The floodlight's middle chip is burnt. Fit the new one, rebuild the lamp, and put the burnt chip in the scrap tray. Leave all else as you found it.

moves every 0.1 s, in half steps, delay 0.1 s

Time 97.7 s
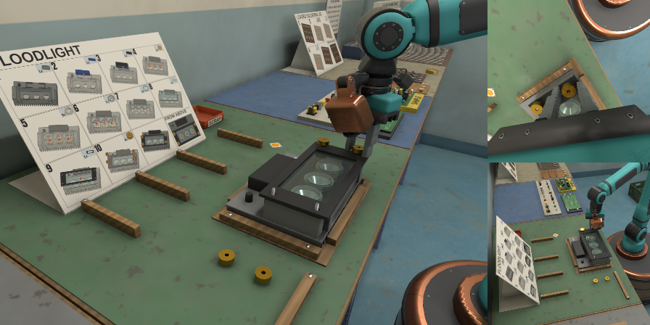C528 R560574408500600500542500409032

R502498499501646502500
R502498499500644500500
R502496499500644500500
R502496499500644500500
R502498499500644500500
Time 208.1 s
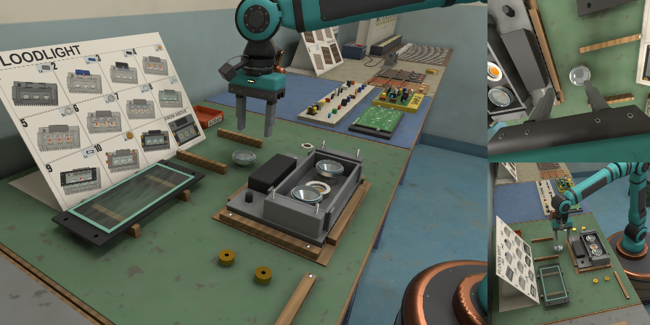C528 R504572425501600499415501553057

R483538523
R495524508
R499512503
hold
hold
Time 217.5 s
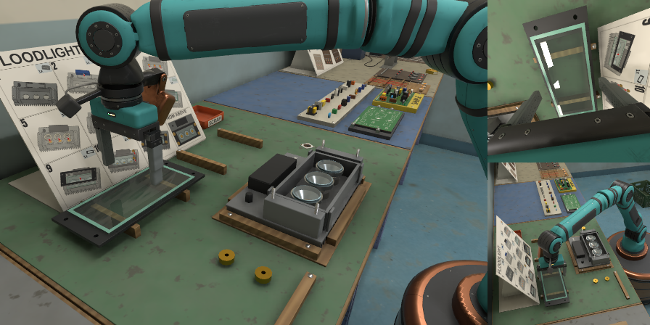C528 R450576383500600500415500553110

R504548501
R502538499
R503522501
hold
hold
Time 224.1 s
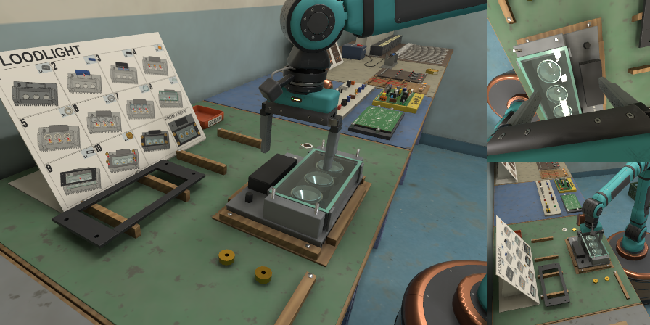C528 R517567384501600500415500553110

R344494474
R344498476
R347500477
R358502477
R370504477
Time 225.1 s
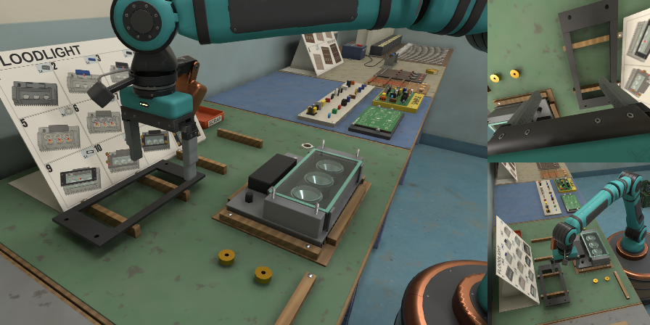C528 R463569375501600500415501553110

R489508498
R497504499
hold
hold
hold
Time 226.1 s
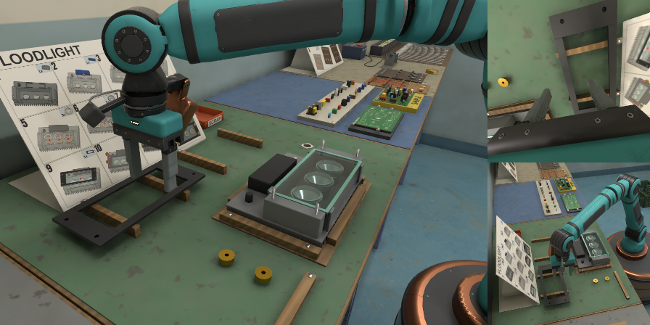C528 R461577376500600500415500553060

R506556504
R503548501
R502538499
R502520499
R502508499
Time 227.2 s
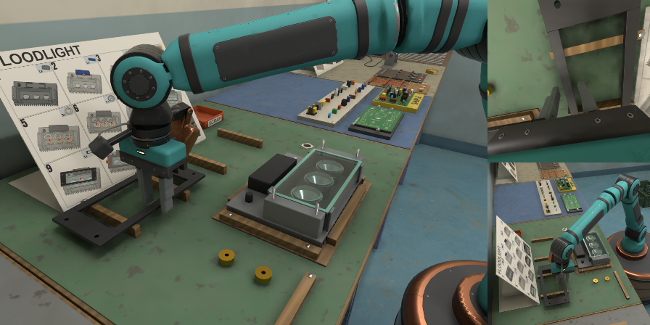C528 R461589377500600500415500553026

R502496499
hold
R502494499
R502488499
R502478499
R503466501
R509442501
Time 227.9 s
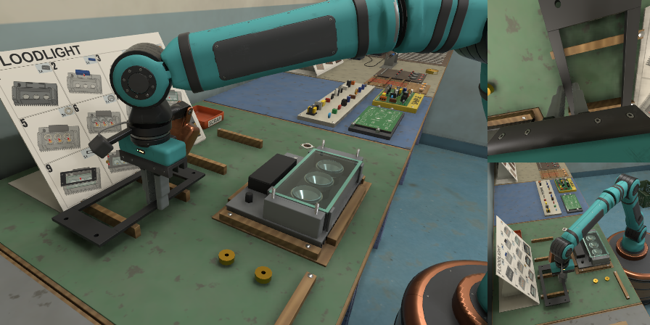C528 R461587377500600500415500553015

R520416501
R549398501
R584394502
R620410503
R646434504
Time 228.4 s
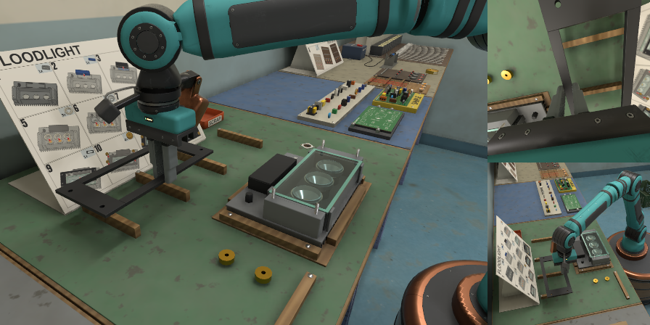C528 R468572377500600500415500553015

R661462503
R665480504
R668490505
R668494505
R668496505
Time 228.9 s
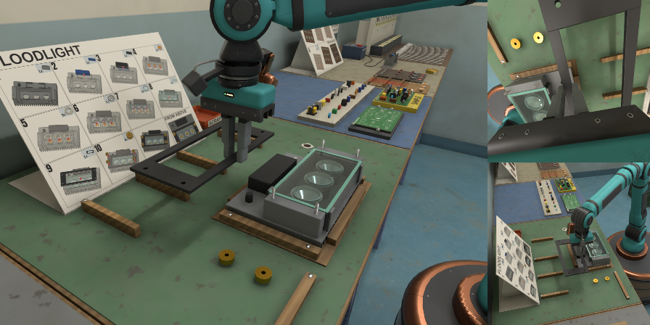C528 R499564378500600500415500553015

R666498506
R655500505
R640502504
R616504503
R595508504
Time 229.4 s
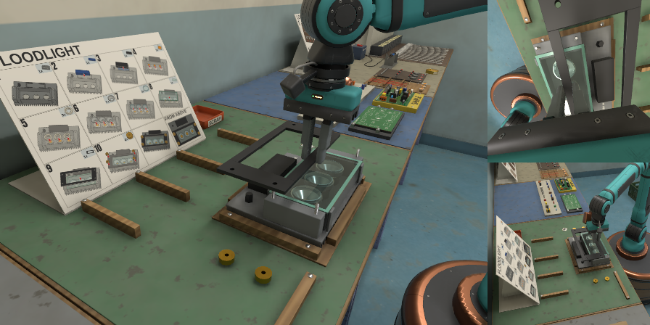C528 R532565380500600500415500553015

R569510503
R549512501
R528508501
R515504499
hold
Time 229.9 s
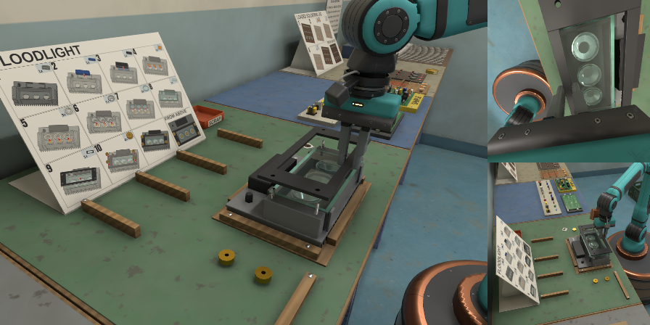C528 R547567381500600500415500553015

hold
hold
R503504501
R503514501
R502522499
R502524499
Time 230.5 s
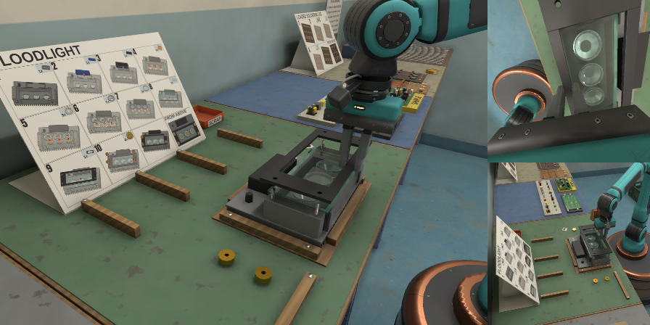C528 R547569381500600500415500553015

R502522499
R502522499
R502522499
R502520499
R503512501
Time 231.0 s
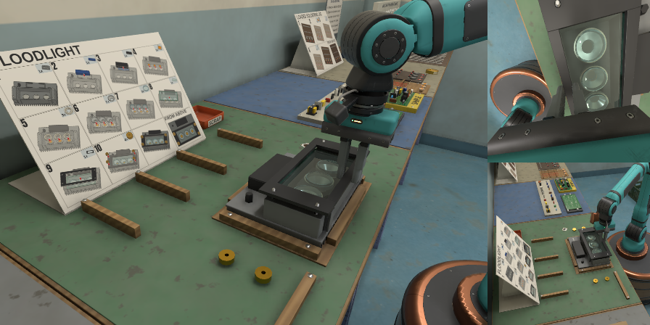C528 R547575381500600500415500553015

hold
hold
hold
R502498499500500500529
hold
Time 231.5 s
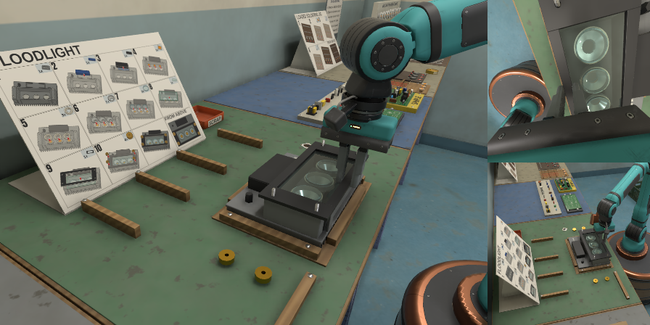C528 R547576381500600500415500553015

hold
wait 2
R504492499
R504484499
R502472499
R503464503501496502500
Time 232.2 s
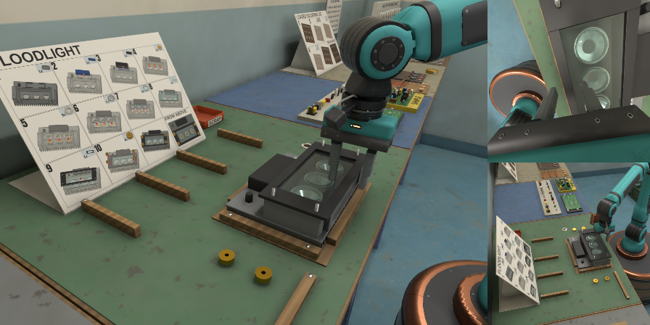C528 R547575380500600500415500553044

R510452522501470502500
R522444547500442500500
R535448583500420500500
R545460613500410500500
R556474635500408500500
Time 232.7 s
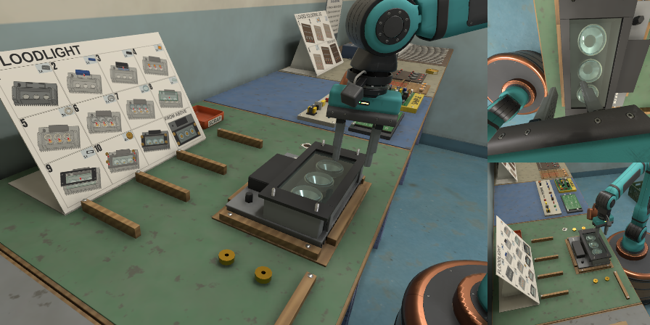C528 R549567387500600500404500529044

R559486645500406500500
R560500646500406500500
R559512645503406501500
R554526631503406501500
R547536613503406501500
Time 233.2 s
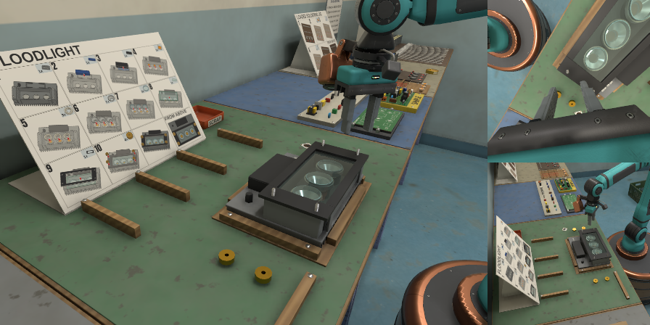C528 R560564416500600499407500463044

R535548585502406499500
R526554559503410501500
R515552535503424501500
R511544517503444501500
R505526507502468499500
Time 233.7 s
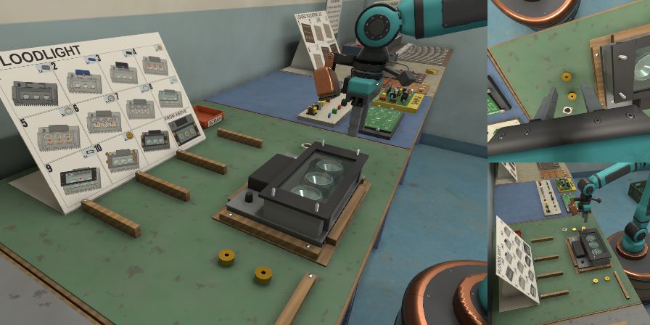C528 R567574434500600499449499414044

hold
R502502499500496500500
hold
hold
hold
R500520500500514500500
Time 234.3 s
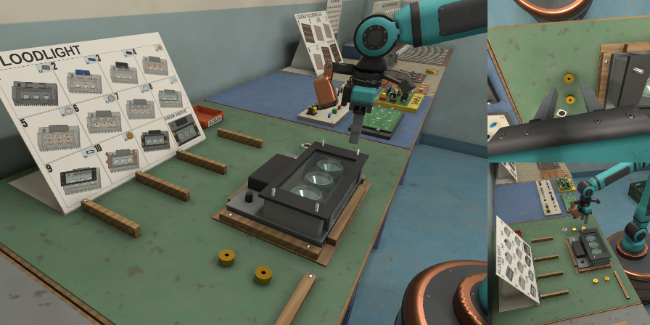C528 R567578435500600500462500408044

R500542500500526500500
R500564500500526500500
R502570499
R502562499
R504548499
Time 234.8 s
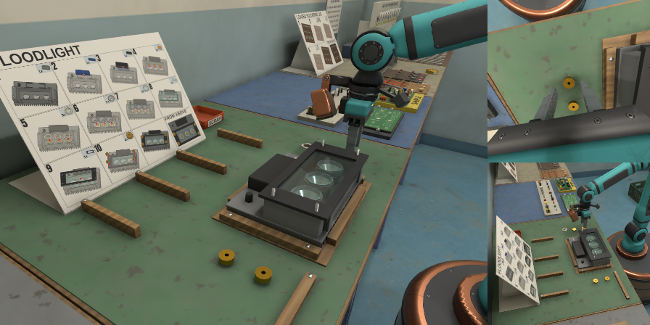C528 R567587435500600500450500413044

R502528499
hold
hold
hold
hold
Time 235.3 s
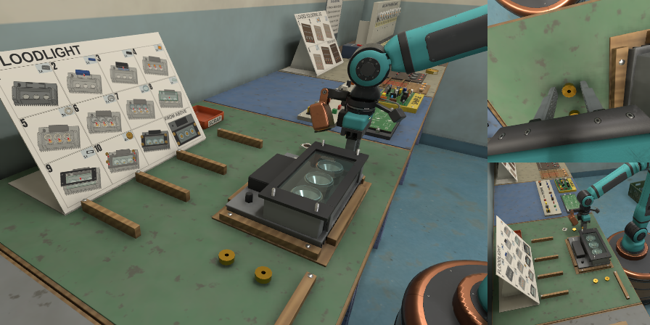C528 R567593435500600500450500413044

R502498499500500500460
R502498499500500500460
R502498499500500500470
hold
R502490499
R502480499
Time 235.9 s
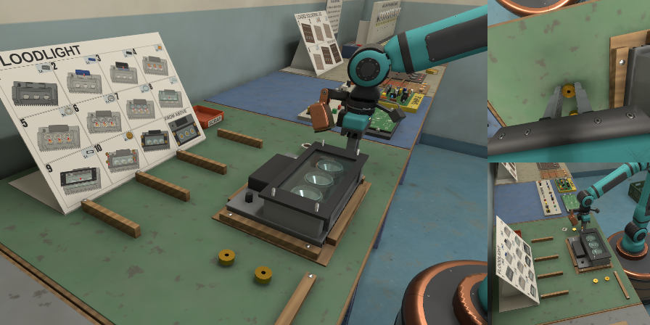C528 R567593435500600500450500413023

R502460499
R502442499
R501428497500476500500
R501426497500434500500
R500426494500396500500
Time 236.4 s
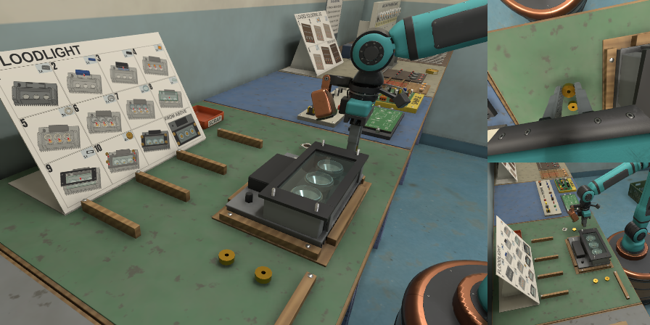C528 R567582435500600500462500408023

R499424492500374500500
R496422484500366500500
R495422474500364500500
R493428462500364500500
R489440451500364500500
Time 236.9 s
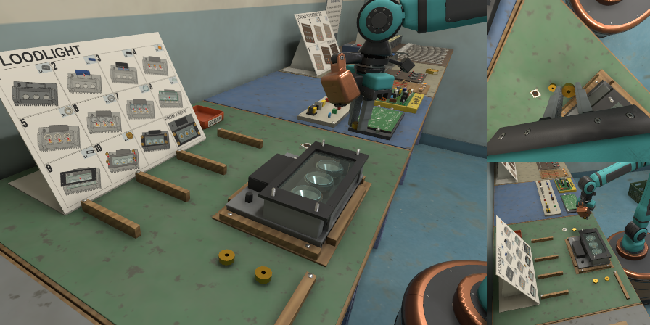C528 R566567431500600500552500415023

R486456443500364500500
R486474439499364498500
R486486439499364498500
R486494443497362499500
R488498449498362501500
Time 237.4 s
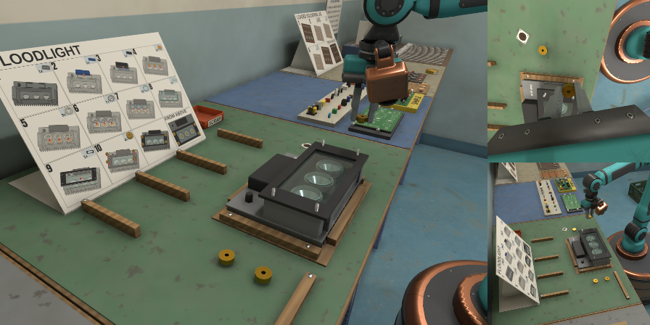C528 R563561420500600501599500487023

R489500453498364501500
R491500458500364500500
R493502464500364500500
R494504470500380500500
R495506474500410500500
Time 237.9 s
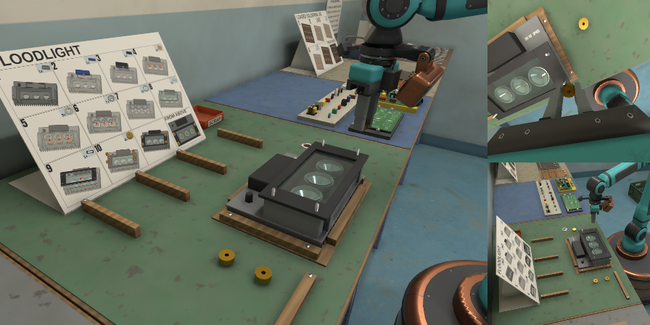C528 R561562411500600500559500581023

R497504480500446500500
R500502487500474500500
hold
hold
hold
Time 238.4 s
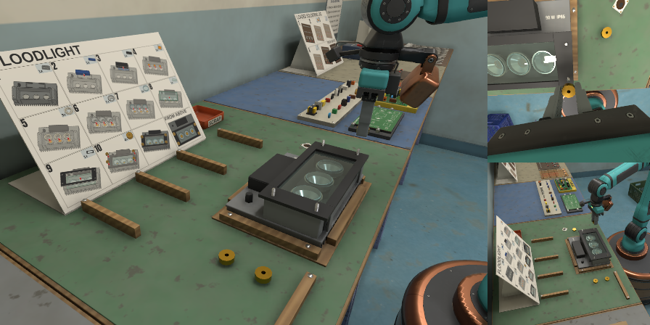C528 R560563408500600500538500593023

R502512499
R502526499
R502540499500498500500
R502546499
R502542499
R502534499
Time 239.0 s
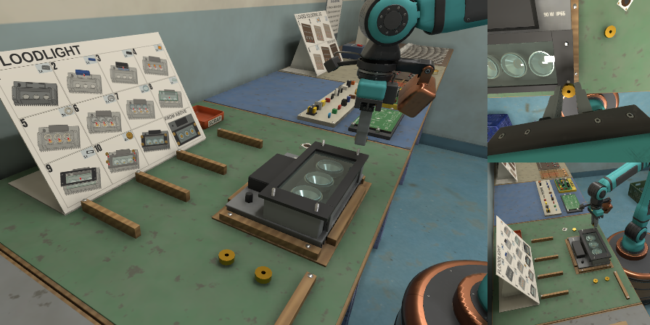C528 R560569408500600500537500593023

R502520499
R502510499
hold
hold
R502500499500506500500
R502500499500518500500
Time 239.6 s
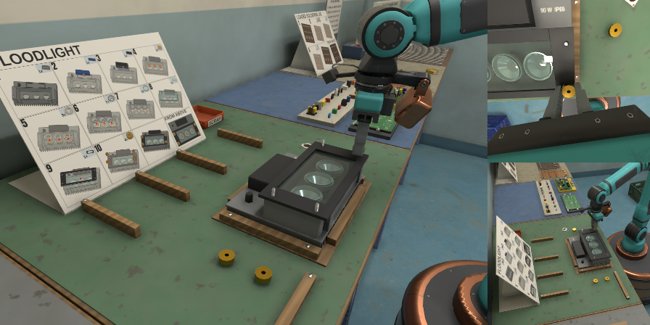C528 R560573408500600500537500593023

R502500499500554500500
R502500499500594500500
R502500499500624500500
R502500499500636500500
R502500499500640500500
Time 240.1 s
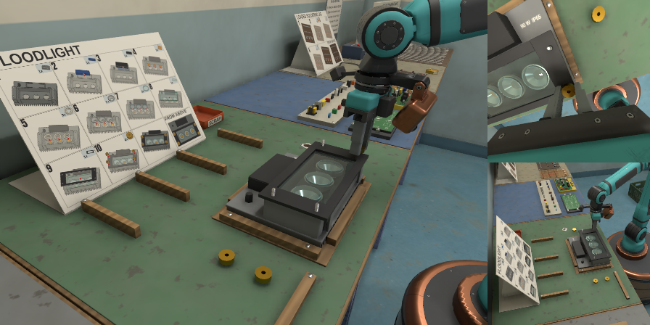C528 R560573408500600500573500568023

R502500499500640500500
R502500499500640500500
R502500499500640500500
R502500499500642500500
R502500499500642500500
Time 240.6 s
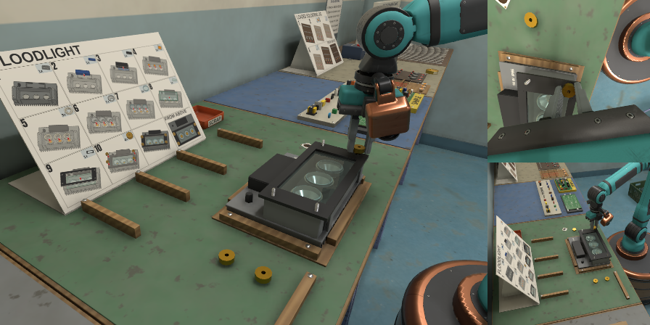C528 R560573408500600500597500475023

R502500499500642500500
R502500499500640500500
R502500499500640500500
R502500499500640500500
R500500500500642500500
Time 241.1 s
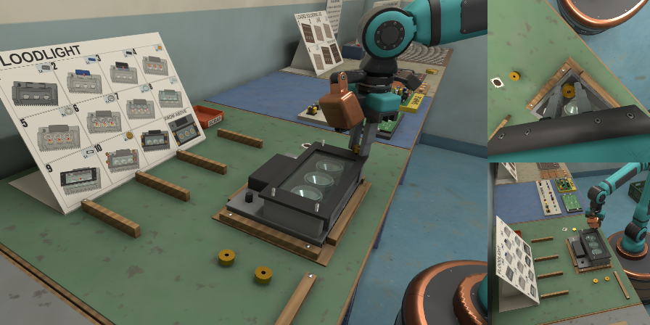C528 R560573408500600500521500402023

R500500500500642500500
R500500500500642500500
R500500500500640500500
R500500500500640500500
R500500500500640500500
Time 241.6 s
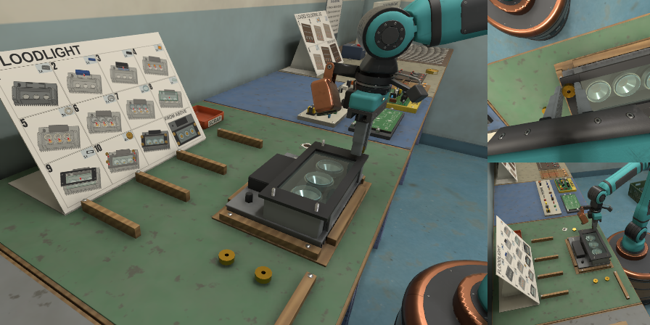C528 R560573408500600500435500424023

R503500501500642500500
R503500501500642500500
R503500501500642500500
R503500501500640500500
R503500501500640500500
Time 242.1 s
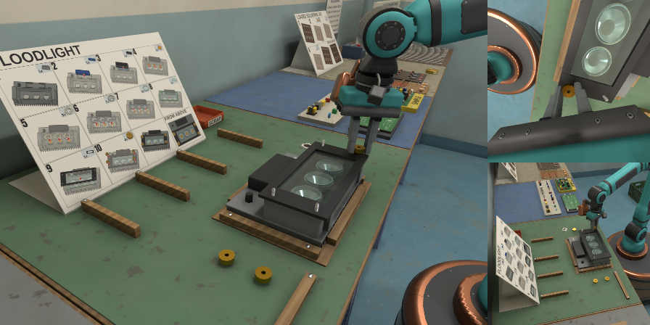C528 R560573408500600500401500514023

R503500501499640498500
R503500501499642498500
R503500501500642500500
R503500501500622500500
R503500501500578500500
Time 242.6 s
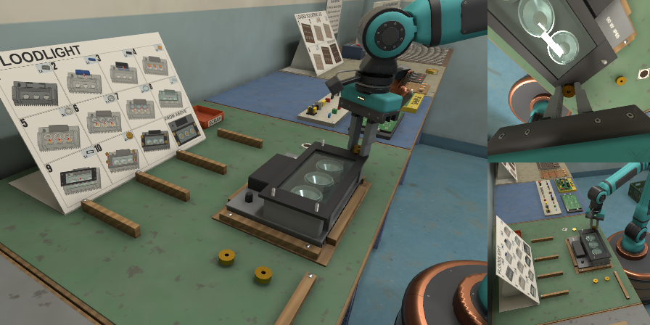C528 R560573408500600500459500591023

hold
hold
R502500499500504500500
hold
hold
